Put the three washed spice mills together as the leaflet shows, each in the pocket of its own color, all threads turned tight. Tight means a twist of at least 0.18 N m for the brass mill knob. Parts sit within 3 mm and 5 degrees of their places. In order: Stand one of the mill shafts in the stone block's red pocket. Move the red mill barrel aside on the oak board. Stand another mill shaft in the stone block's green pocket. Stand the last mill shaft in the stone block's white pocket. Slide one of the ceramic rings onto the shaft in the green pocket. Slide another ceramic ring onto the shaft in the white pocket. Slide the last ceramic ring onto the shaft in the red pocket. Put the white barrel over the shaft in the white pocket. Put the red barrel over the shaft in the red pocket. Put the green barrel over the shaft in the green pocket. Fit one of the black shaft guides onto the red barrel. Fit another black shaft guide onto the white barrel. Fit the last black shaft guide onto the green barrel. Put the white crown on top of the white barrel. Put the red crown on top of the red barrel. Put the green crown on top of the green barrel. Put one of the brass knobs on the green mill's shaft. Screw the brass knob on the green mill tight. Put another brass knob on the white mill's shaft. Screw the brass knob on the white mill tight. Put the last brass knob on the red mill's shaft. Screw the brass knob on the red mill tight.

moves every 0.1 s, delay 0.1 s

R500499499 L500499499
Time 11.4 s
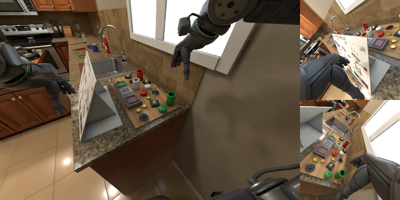C541 R522535329500600500475500597081t513490603i518589604m503590605r489590602l476588586e594499269 L431550306500600500525500403080t513510603i518411604m503410605r489410602l476412586e391499223 E486541

R500498499 L500498499
R500495499e500496501 L500495499e500496501
R500491499e500491500 L500490499e500490501
R501485498e500484500 L500485499e500484501
R501479498e500478500 L500479498e500478501
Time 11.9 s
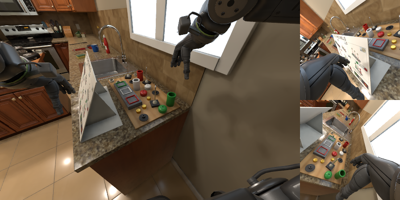C541 R522535330500600500475500597081t513490603i518589604m503590605r489590602l476588586e594498269 L431550306500600500525500403080t513510603i518411604m503410605r489410602l476412586e391499223 E486541

R500473498e500474500 L501474498e500474501
R500468499e499471500 L501468498e501471500
R500465499e498470500 L500465499e501471500
R500467499e499471500 L500467499e501471500
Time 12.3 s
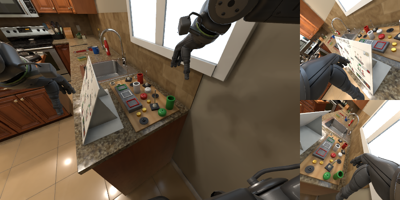C541 R522535329500600500475500597081t513490603i518589604m503590605r489590602l476588586e594498269 L431549306500600500525500403080t513510603i518411604m503410605r489410602l476412586e391499223 E486541

R500469499e499472500 L500469499e500472500
R500471499e500472501 L500471499e500472500
R500471499e500472500 L500471499e500472501
R500472499e500472501 L500472499e500472501
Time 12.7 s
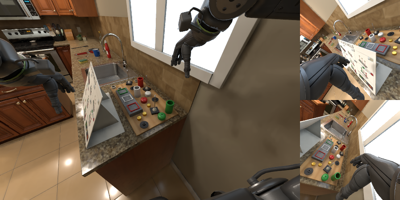C541 R522534329500600500475500597081t513490603i518589604m503590605r489590602l476588586e594498269 L431548306500600500525500403080t513510603i518411604m503410605r489410602l476412586e391498222 E486541

R500472499e500472500 L500472499e500472501
R500472499e500472500 L500472499e500472501
R501471499e500472500 L500471499e500472500
R501471498e500472500 L500472498e500472500
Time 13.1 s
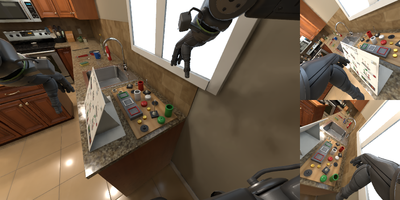C541 R522534329500600500475500597081t513490603i518589604m503590605r489590602l476588586e593498269 L431548306500600500525500403080t513510603i518411604m503410605r489410602l476412586e391499222 E486541

R501472498e500472501 L501473498e500472501
R500472498e500472501 L501472498e500471501
R500471499e499471501 L500470499e500471501
R500471499e499471501 L500471499e500471501
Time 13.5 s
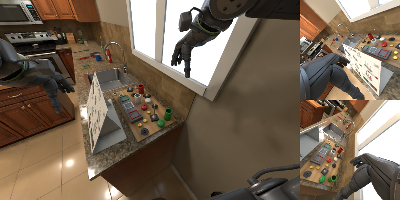C541 R522534329500600500475500597081t513490603i518589604m503590605r489590602l476588586e594498269 L431548306500600500525500403080t513510603i518411604m503410605r489410602l476412586e391499222 E486541

R500471499e499471500 L500471499e500471501
R500471499e500471500 L500471499e500471501
R500471498e500471501 L500471499e500471501
R500470498e500471501 L500470499e500471501
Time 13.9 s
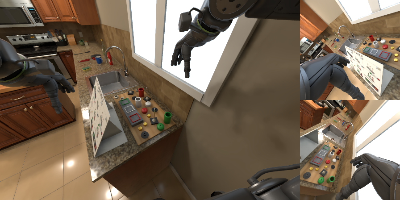C541 R522534329500600500475500597081t513490603i518589604m503590605r489590602l476588586e594498269 L431548306500600500525500403080t513510603i518411604m503410605r489410602l476412586e391499222 E486541

R500470498e500471501 L500470498e500471500
R500471499e499471500 L500471498e500471500
R500471499e499471500 L500471498e500471500
R501471499e500471500 L501471499e500471501
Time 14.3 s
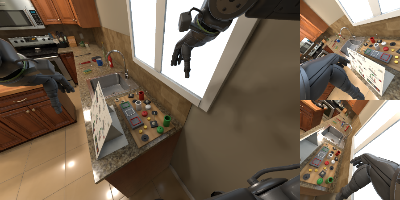C541 R522534329500600500475500597081t513490603i518589604m503590605r489590602l476588586e594498269 L431548306500600500525500403080t513510603i518411604m503410605r489410602l476412586e391499222 E486541

R501471499e500471501 L501471499e500471501
R501473499e500472501 L501473499e500471502
R500478498e501473502 L500478499e499473502
R500483498e501479501 L500483499e499479502
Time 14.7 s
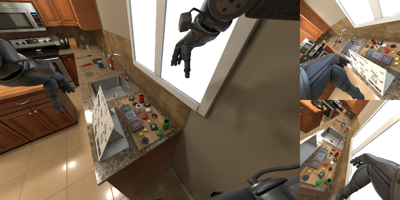C541 R522534329500600500475500597081t513490603i518589604m503590605r489590602l476588586e594498269 L431548306500600500525500403080t513510603i518411604m503410605r489410602l476412586e391499222 E486541

Le499487501
hold
hold
R500498499
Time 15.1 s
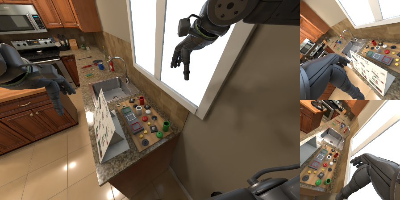C541 R522536329500600500475500597081t513490603i518589604m503590605r489590602l476588586e594499269 L431550306500600500525500403080t513510603i518411604m503410605r489410602l476412586e390499223 E486541

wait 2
L500498498
hold
B499504496
B497511488
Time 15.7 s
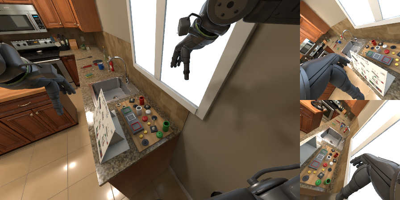C541 R522535329500600500475500597081t513490603i518589604m503590605r489590602l476588586e594498269 L431550306500600500525500403080t513510603i518411604m503410605r489410602l476412586e391499223 E486541

B495520478
B494529469
B493537460
B491544452
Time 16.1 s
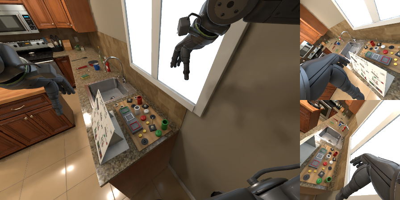C541 R522536329499600500475500597081t513490603i518589604m503590605r489590602l476588586e592498268 L430550306500600500525500403080t513510603i518411604m503410605r489410602l476412586e389499221 E486541

B490550446
B489556440
B489560434
B488564430
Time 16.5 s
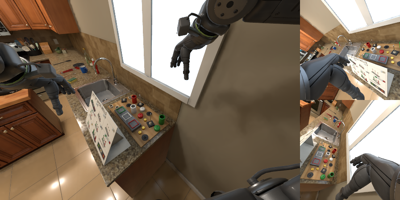C541 R522535329500600500475500597081t513490603i518589604m503590605r489590602l476588586e593498269 L431550306500600500525500403080t513510603i518411604m503410605r489410602l476412586e390499223 E486541

B488567427
R498499498 B488569425
B488570424
B488569425
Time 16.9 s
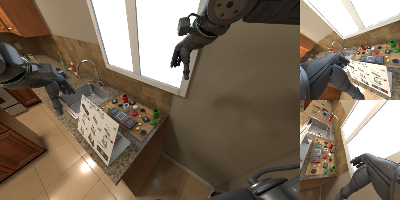C541 R522535330500600500475500597081t513490603i518589604m503590605r489590602l476588586e593498270 L431550306500600500525500403080t513510603i518411604m503410605r489410602l476412586e390499223 E486541

B488567427
B488564430
B489561434
B489556439
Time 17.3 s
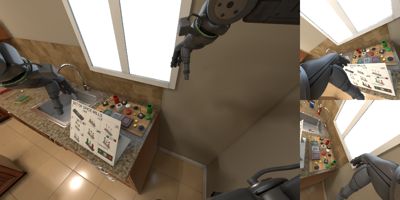C541 R522535330500600500475500597081t513490603i518589604m503590605r489590602l476588586e594499270 L431550306500600500525500403080t513510603i518411604m503410605r489410602l476412586e391499224 E486541

B490550446
B491543453
B493537460
B494529468
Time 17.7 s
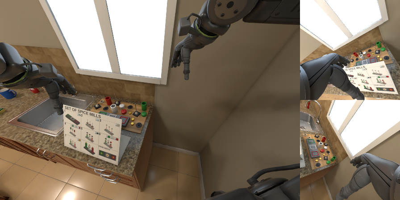C541 R522535330500600500475500597081t513490603i518589604m503590605r489590602l476588586e595499270 L431550306500600500525500403080t513510603i518411604m503410605r489410602l476412586e391499224 E486541

B495520478
B497511487
hold
hold
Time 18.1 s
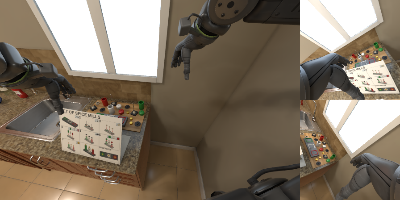C541 R522535330500600500475500597081t513490603i518589604m503590605r489590602l476588586e595499270 L431550306500600500525500403080t513510603i518411604m503410605r489410602l476412586e392499223 E486541

hold
hold
hold
hold
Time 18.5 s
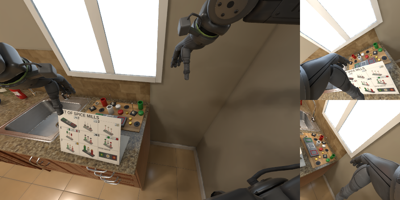C541 R522536329500600500475500597081t513490603i518589604m503590605r489590602l476588586e593498269 L431550306500600500525500403080t513510603i518411604m503410605r489410602l476412586e390499222 E486541

B500501499
B499503495
B497507488
B495512481
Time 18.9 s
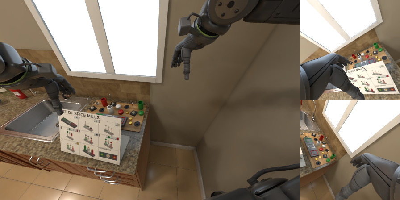C541 R522535329500600500475500597081t513490603i518589604m503590605r489590602l476588586e594498269 L431550306500600500525500403080t513510603i518411604m503410605r489410602l476412586e391499223 E486541

B493517473
B492522466
B491526459
B489530454
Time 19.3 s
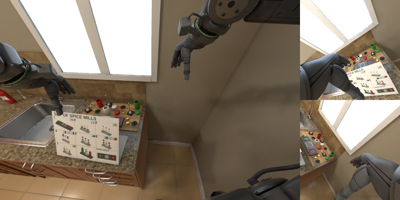C541 R522535329500600500475500597081t513490603i518589604m503590605r489590602l476588586e593498268 L431550306500600500525500403080t513510603i518411604m503410605r489410602l476412586e390499222 E486541

B488534447
B487538441
B486541435
B485544431
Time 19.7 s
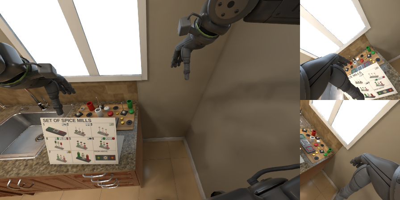C541 R522535329500600500475500597081t513490603i518589604m503590605r489590602l476588586e593498269 L431550306500600500525500403080t513510603i518411604m503410605r489410602l476412586e390499222 E486541

B484547426
B484550423
B483552419
B483554416
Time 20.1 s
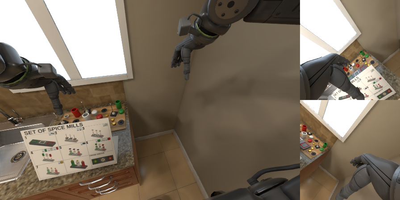C541 R522535329500600500475500597081t513490603i518589604m503590605r489590602l476588586e593499269 L431550306500600500525500403080t513510603i518411604m503410605r489410602l476412586e390499223 E486541

B482556413
B482557412
B482557411
B482558411
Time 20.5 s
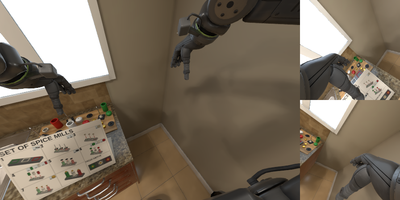C541 R522535330500600500475500597081t513490603i518589604m503590605r489590602l476588586e593498269 L431550306500600500525500403080t513510603i518411604m503410605r489410602l476412586e390499223 E486541

B482558411
B482557412
B483556413
B483555415
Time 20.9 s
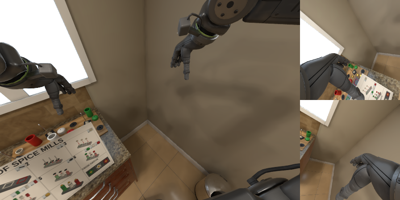C541 R522535330500600500475500597081t513490603i518589604m503590605r489590602l476588586e594499270 L431550306500600500525500403080t513510603i518411604m503410605r489410602l476412586e390499223 E486541

B483553417
B483551421
B484548424
B485546429
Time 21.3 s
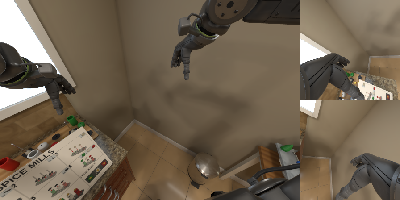C541 R522535330500600500475500597081t513490603i518589604m503590605r489590602l476588586e594499270 L431550306500600500525500403080t513510603i518411604m503410605r489410602l476412586e391499223 E486541

B486543433
B487539439
B488535444
B489532451
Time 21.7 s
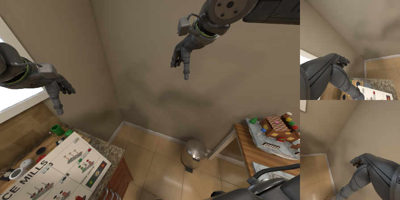C541 R522535330500600500475500597081t513490603i518589604m503590605r489590602l476588586e594499270 L431550306500600500525500403080t513510603i518411604m503410605r489410602l476412586e391499223 E486541

B490528457
B491523463
B492518470
B494514477
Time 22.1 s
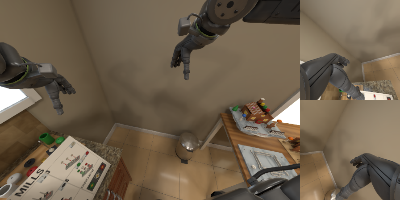C541 R522535330500600500475500597081t513490603i518589604m503590605r489590602l476588586e594498270 L431550306500600500525500403080t513510603i518411604m503410605r489410602l476412586e391499223 E486541

B496510485
B498505492
hold
hold
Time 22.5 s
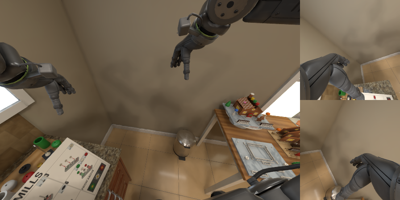C541 R522535330500600500475500597081t513490603i518589604m503590605r489590602l476588586e594499270 L431550306500600500525500403080t513510603i518411604m503410605r489410602l476412586e391499223 E486541

hold
hold
hold
hold
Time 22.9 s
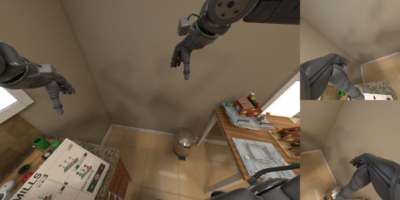C541 R522535329500600500475500597081t513490603i518589604m503590605r489590602l476588586e594498269 L431550306500600500525500403080t513510603i518411604m503410605r489410602l476412586e390499222 E486541

hold
hold
hold
hold
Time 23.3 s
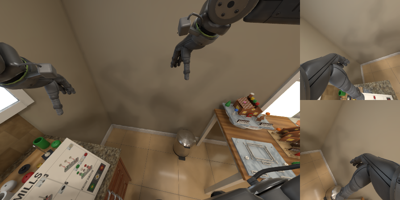C541 R522535329500600500475500597081t513490603i518589604m503590605r489590602l476588586e594498269 L431550306500600500525500403080t513510603i518411604m503410605r489410602l476412586e391499223 E486541

hold
hold
E502500
E517500
E544501
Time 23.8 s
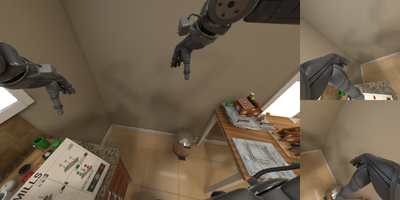C541 R522535329500600500476500597081t513490603i518589604m503590605r489590602l476588586e594498269 L431550306500600500524500403080t513510603i518411604m503410605r489410602l476412586e391499223 E486541

E578501
E611502
E637502
E652502
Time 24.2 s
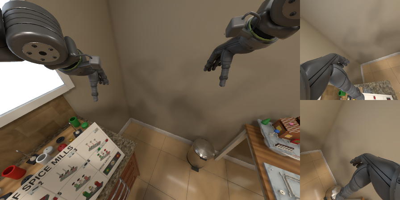C541 R554535316500600500507500600081t513490603i518589604m503590605r489590602l476588586e603498236 L460550323500600500493500400080t513510603i518411604m503410605r489410602l476412586e395499257 E504541

E657502
E649502
E631502
E603502
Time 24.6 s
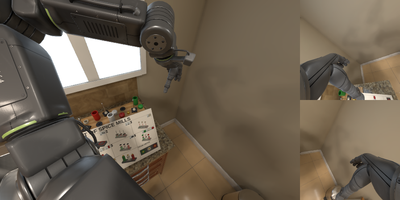C542 R596535264500600500565500576081t513490603i518589604m503590605r489590602l476588586e588498171 L525549326500600500435500424080t513510603i518411604m503410605r489410602l476412586e433498311 E541541

E567501
hold
hold
hold
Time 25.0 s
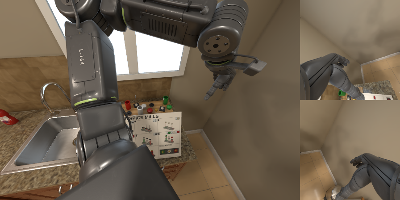C542 R603535234500600500584500554081t513490603i518589604m503590605r489590602l476588586e568498147 L552549313500600500416500446080t513510603i518411604m503410605r489410602l476412586e461498326 E558542

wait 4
Lm500502500
Li498500500m500517498r500511501l500503502
Li496500500m500540486r500539494l501520506
Li496500500m501547466r501551474l505547495
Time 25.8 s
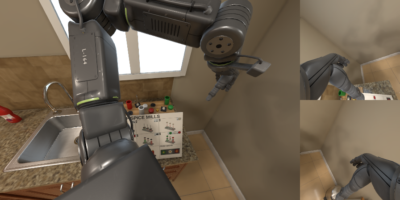C542 R603535233500600500585500553081t513490603i518589604m503590605r489590602l476588586e568498146 L553549313500600500415500447080t513510603i517411604m503415605r489412602l476413586e461498326 E558542

Li497500500m502533462r502541458l506551471
Lm502514472r502519461l504532461
Lm501503488r500504478l501509471
Lm500501496r501500492l500500487
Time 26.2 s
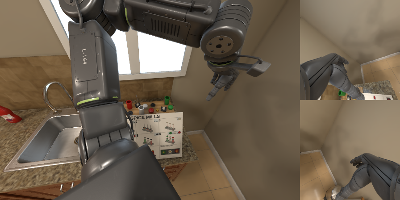C542 R603535233500600500585500553081t513490603i518589604m503590605r489590602l476588586e568498146 L553549313500600500415500447061t513510603i513411604m505463567r491466564l482468564e461498326 E558542

Lr500500498
L499499503500499499500r500500499l500499498
L499498517499496496500
L498498540498490492500
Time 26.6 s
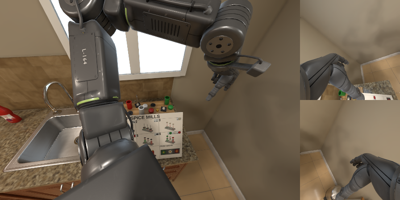C542 R603535233500600500585500553081t513490603i518589604m503590605r489590602l476588586e568498146 L553549313500600500415500447060t513511603i513411604m505464563r491466556l482468551e461498326 E558542

L494501569496482487500
L486510596494475484500
L476526617493469482500
L464548627492465483500
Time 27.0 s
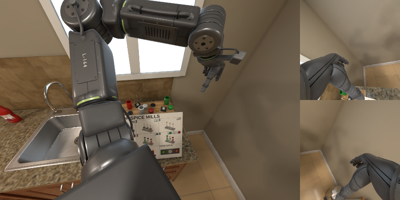C542 R603535233500600500585500553081t513490603i518589604m503590605r489590602l476588586e567498147 L553549331512599497425507434060t513511603i513411604m505464563r491466556l482467551e454506332 E558542

L455573624492464485500
L450596608491466490500
L451611584491469494500
L457615558492474498500
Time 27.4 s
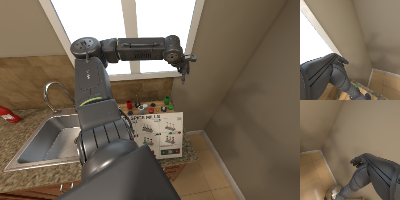C542 R603535233500600500585500553081t513490603i518589604m503590605r489590602l476588586e568498146 L542568369531595494456509411060t513511603i513411604m505464563r491466556l482467551e442532340 E558542

L467605534494480500500e491575499
L477585516495486501500e495558496
L486557504e498540496
L492531499
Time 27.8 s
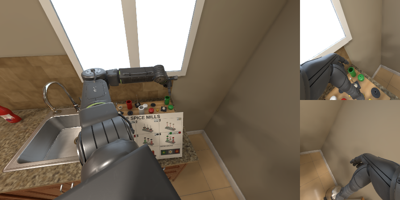C542 R603535233500600500585500553081t513490603i518589604m503590605r489590602l476588586e568498146 L530601385534594494479501402060t513511603i513411604m505464563r491466556l482467551e438557341 E558542

L496512498
hold
hold
hold
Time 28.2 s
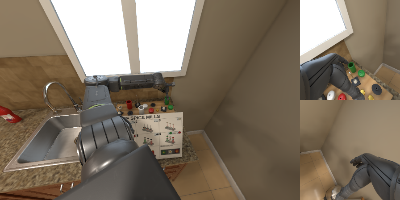C542 R603535233500600500585500553081t513490603i518589604m503590605r489590602l476588586e568498146 L529609386534594494482500402060t513511603i513411604m505464563r491466556l482467551e437563340 E558542

hold
hold
L498498497
hold
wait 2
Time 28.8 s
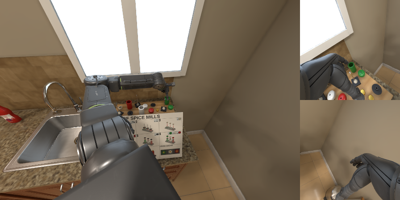C542 R603535233500600500585500553081t513490603i518589604m503590605r489590602l476588586e568498146 L528609386534594494482500402060t513511603i513411604m505464563r491466556l482467551e437562340 E558542

hold
L499504502t500497501i500502501
L499509508t500492501i500508501
L498519517t500489501i500511501
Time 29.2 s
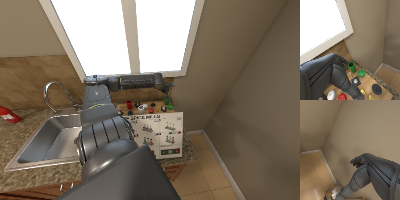C542 R603535233500600500585500553081t513490603i518589604m503590605r489590602l476588586e568498146 L528610386534594494482500402059t513509604i513412604m505464563r491466556l482467551e437562340 E558542

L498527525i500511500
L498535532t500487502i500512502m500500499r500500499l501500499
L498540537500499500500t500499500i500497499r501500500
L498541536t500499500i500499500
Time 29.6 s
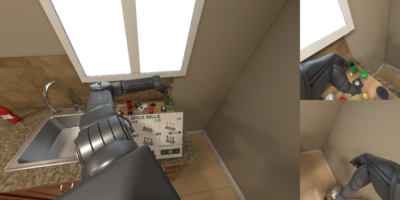C542 R603535233500600500585500553081t513490603i518589604m503590605r489590602l476588586e568498146 L528618394534594493482500402038t513496606i513426607m505464562r491466555l482467550e440571340 E558542

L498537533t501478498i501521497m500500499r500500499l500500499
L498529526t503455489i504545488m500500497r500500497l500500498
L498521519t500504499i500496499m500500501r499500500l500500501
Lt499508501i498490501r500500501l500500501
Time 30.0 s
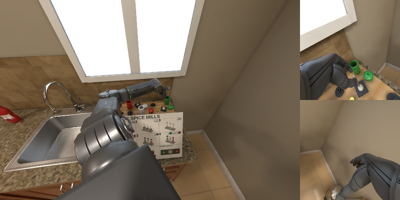C542 R603535233500600500585500553081t513490603i518589604m503590605r489590602l476588586e568498146 L527630405534594493482499402000t514468602i515455602m505464560r492466554l482467549e447582339 E558542

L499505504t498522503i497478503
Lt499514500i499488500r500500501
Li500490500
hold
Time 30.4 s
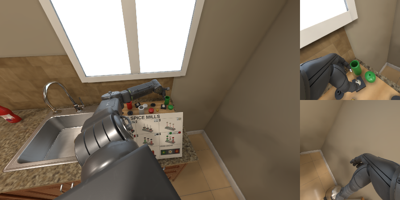C542 R603535233500600500585500553081t513490603i518589604m503590605r489590602l476588586e568498146 L527632407534594494483500402032t512492605i512429606m505464563r492466555l482467550e449584339 E558542

hold
L501498506
L501498513500499500500
L502498519500498500500
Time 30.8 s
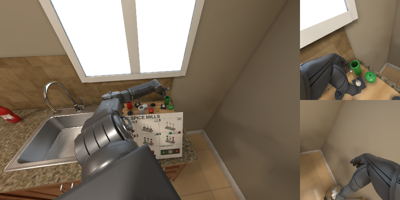C542 R603535233500600500585500553081t513490603i518589604m503590605r489590602l476588586e568498146 L527632408534594494483500402039t512496605i513425606m505464563r492466556l482467550e450584339 E558542

L502498519
L502498514
L501498507501499500500
hold
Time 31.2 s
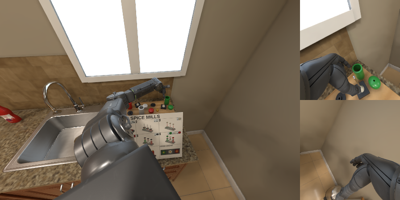C542 R603535233500600500585500553081t513490603i518589604m503590605r489590602l476588586e568498146 L528632414534594494484499401039t512496605i513425606m505464563r492466556l482467550e455586340 E558542

hold
hold
hold
Le500494503
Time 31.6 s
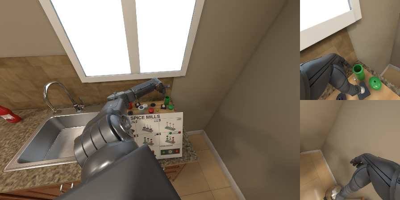C542 R603535233500600500585500553081t513490603i518589604m503590605r489590602l476588586e568498146 L528632414534594495485500401039t512496605i513425606m505464563r492466556l482467550e456586340 E558542

Le497484506
Le496476509
Le496472510
Le498472510
